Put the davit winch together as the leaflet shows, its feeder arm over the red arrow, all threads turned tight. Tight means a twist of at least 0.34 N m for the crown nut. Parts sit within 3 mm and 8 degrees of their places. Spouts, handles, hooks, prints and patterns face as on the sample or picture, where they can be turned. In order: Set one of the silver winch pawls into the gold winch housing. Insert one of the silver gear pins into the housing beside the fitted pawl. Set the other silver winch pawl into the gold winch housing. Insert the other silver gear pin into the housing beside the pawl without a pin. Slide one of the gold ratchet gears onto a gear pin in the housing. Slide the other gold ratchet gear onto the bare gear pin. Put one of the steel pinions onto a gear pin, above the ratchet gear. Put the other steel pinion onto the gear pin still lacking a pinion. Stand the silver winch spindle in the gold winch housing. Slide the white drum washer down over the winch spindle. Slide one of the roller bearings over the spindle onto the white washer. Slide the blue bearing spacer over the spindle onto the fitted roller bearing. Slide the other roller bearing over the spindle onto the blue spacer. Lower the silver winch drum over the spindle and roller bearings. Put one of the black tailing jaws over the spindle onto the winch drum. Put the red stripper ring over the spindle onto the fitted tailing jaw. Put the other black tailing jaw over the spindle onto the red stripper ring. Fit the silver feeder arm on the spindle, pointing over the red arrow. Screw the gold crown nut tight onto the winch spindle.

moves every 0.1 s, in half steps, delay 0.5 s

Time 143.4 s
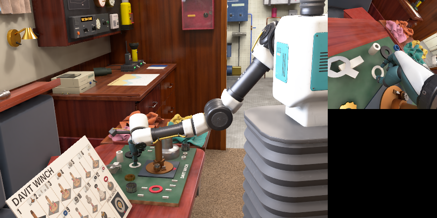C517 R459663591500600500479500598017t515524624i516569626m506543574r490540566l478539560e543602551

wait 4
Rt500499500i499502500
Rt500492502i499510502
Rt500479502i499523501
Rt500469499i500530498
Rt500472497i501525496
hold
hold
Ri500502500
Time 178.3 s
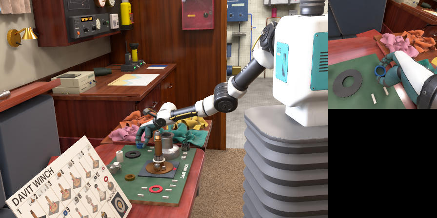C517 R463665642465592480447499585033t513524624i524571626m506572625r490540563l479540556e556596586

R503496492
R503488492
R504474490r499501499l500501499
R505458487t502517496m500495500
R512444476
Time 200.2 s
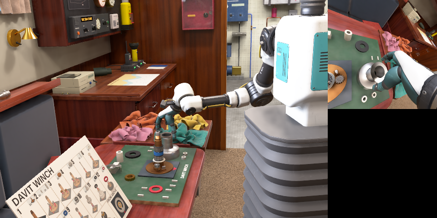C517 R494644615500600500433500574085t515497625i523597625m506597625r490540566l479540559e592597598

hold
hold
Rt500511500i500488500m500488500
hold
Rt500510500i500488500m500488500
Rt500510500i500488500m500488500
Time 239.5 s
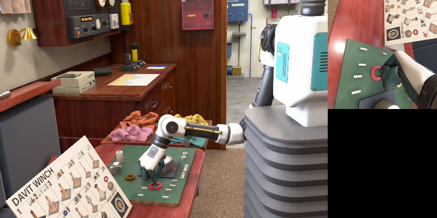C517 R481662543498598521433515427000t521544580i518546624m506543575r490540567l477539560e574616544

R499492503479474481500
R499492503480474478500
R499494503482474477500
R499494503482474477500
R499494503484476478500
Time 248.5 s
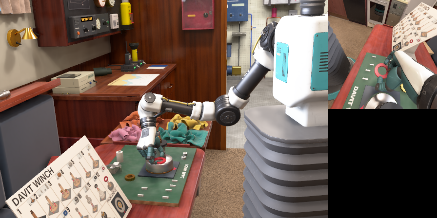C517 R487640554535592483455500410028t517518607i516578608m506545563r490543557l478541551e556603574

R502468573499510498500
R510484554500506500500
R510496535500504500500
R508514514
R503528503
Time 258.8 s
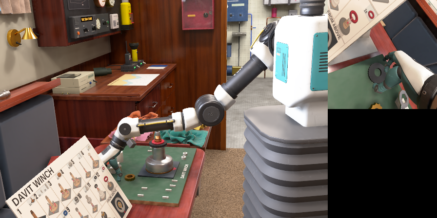C517 R436662544500600500407500462082t515493624i520603625m505576623r490540566l479539559e534595543

R504510498
R504518498
R502518499
R502512499
R502504499
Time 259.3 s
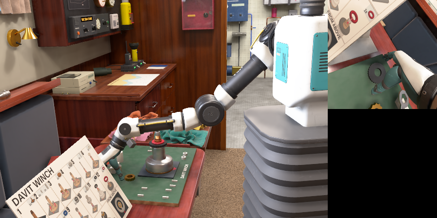C517 R436662544500600500407500462096t515488623i524606624m506606625r490540566l479539559e534595543

hold
hold
Rt500517501i500488501m500488500
hold
Rt500514501i500487500m500488500
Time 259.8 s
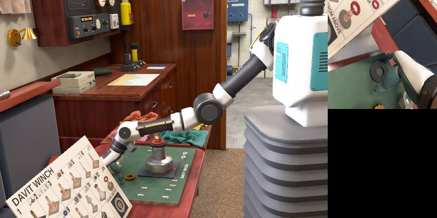C517 R436666544500600500407500462096t515488623i524606624m506606625r490540566l479539559e533593543

Rt500505500i500489500m500487500
Rt500507500i500495500m500487500
Rt500506500i500495500m500489500
Rt500510500i500497500m500501500r500500499
Rt501518499i500492500m500499500r500500497l500500497
Rt501525498i499489500m500495500
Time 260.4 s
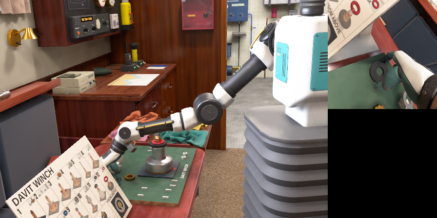C517 R436666544499600500407499462075t515504624i523591625m506597625r490540566l479539559e533593543

Ri499488500m500494500r500500497
Rt502524497i499485499m500491499r500500497l501501498
Rm500490499l501501498
Rr500500497l501501498
Rm500491500r500500497l500500498
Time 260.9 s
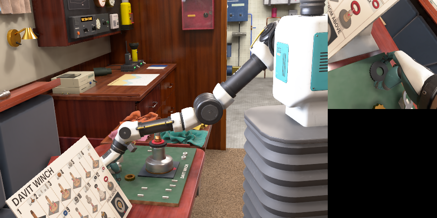C517 R436666544500600500407500462067t515508624i524588625m506590625r490540563l479539557e533593543

hold
Rr500501497l500500498
R504490498
R504482498
R507466501t503523497r499501499l500501499
R514454507500502500500
R529438518500504500500
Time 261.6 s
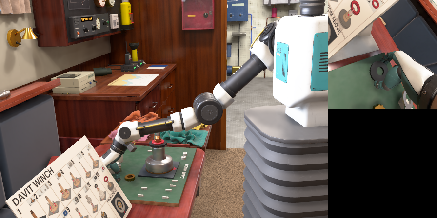C517 R436666544500600500407500462066t515508624i524588625m506589625r490540559l479540553e533593543

R539426527500504500500t503524498i498485500r500502499l500501499
R551418535500506500500
R559416538500506500500
R566418544500508500500
R568422548500508500500
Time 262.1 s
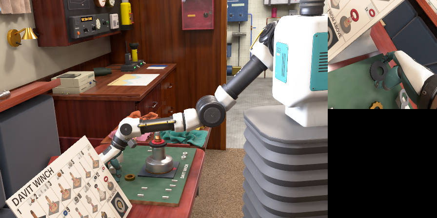C517 R439658545500600500407500463066t515508624i524588625m506589625r490542556l478541552e539599545

R571426551499508498500
R573430550499508498500
R575434551499510498500t501524497
R577438555500510500500
R580442557500508500500
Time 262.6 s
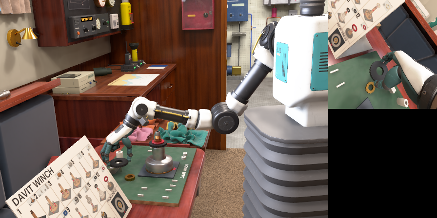C517 R451641555499600500405499468066t516508625i524589625m506589625r490543556l478542551e553607555

R580450557500506500500
R574464552499504498500
R563478543497504499500
R545494529
R528506516
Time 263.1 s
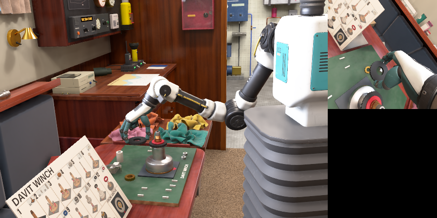C517 R470625568499600500403499476066t516508624i524589625m506589625r490543556l478542551e569606578

R513522505
R504532498
R498532496
R497524499
R499512498
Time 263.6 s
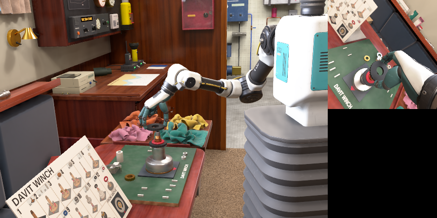C517 R485619579499600499402499479066t516508624i524589625m506589625r490543556l478542551e586588606

hold
hold
hold
hold
Rt500523497
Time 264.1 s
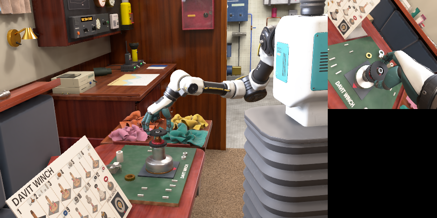C517 R486626580499600499402499479066t516508624i524589625m506589625r490543556l478542551e587592603

R497498497
hold
hold
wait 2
Rt503523497
hold
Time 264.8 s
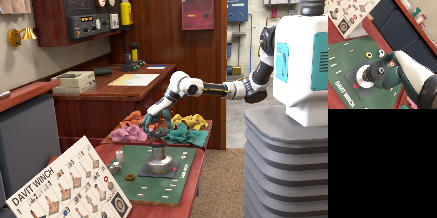C517 R486627580499600499402499479066t514508624i524588626m506589625r490543556l478542551e587593602

hold
R499498498503500501500
R498502496504500500500
R500506496
R501508497
R499510498
R499510498
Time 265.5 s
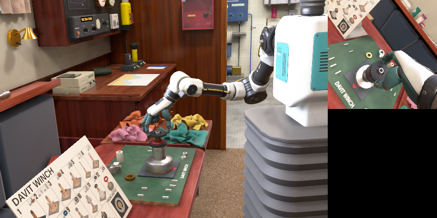C517 R486627580499600499402499479066t515508624i524588626m506589625r490543556l478542551e587593602

R499510498
R501510497
R501510497
R501510497
R499510498
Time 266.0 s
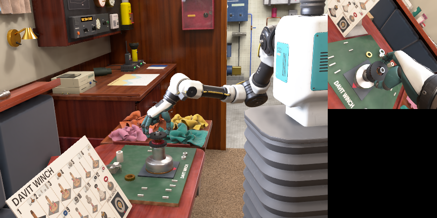C517 R486630580499600501402499479066t515508624i524588626m506589625r490543556l478542551e587596598

R499508498
hold
hold
R501498497
hold
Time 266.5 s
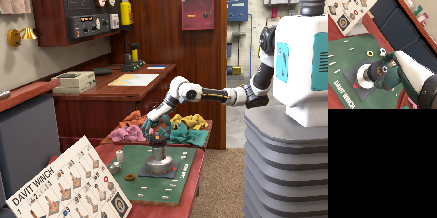C517 R486633580499600501402499479066t515508624i524588626m506589625r490543556l478542551e588598596

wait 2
R499498498500498500500t502518499i498488500m500493499
R499498498500496500500t501506500i499496500m500498500
Rt500499500i500501500m500501500
Rt500497500i500503500m500503500
R501498497t500496500i500505500m500505500
R501496497t500489500i500510500m500510500r500498504l500498503
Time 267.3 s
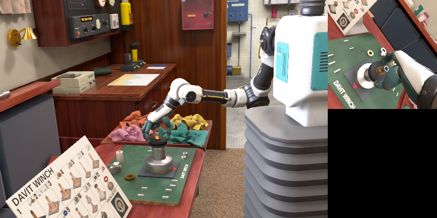C517 R486634580499600501402499479066t515508624i524589626m506589625r490543556l478542551e588599596

R501488497500502500500t500491500i500506500m500506500r500499503l501497505
R501480497500504500500t500495500i500501500m500501500r500498507l500499503
R499472498r500499504l501499505
R496466500t500501500
R483464505t500501500r500500502l501499504
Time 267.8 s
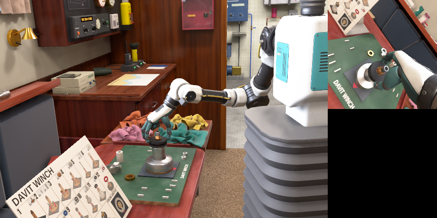C517 R486634580499600501403499478078t515502624i524595626m506595625r490543556l478542551e588598596

R468466511r500500502
R445470514r500500502
R422474511r500500502
R406490503
R397510493r500499501
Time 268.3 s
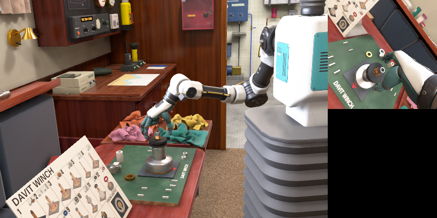C517 R485627580499600501402499479084t515497624i523596626m506596625r490541563l479539558e586595600

R400530483500498500500
R406546478
R416562476502498499500
R425572477
R435580479
